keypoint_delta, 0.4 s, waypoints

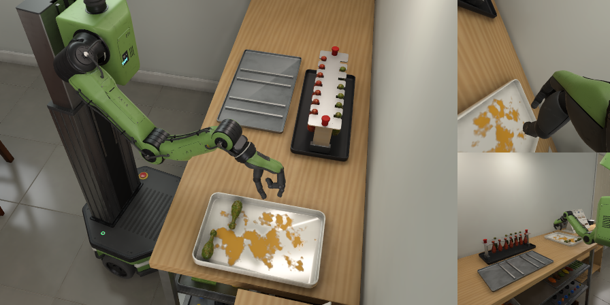R 112 1067 802, 12 86 -50, 99 -10 6, 17, tips 15 24 125, 15 69 126, 6 43 75, -10 40 66. Base. Camera 1200, -1 74 67, 100 1 0

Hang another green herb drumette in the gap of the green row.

R415547458446511541453519517t500500500i500501500m500500500r500500500 B500500500
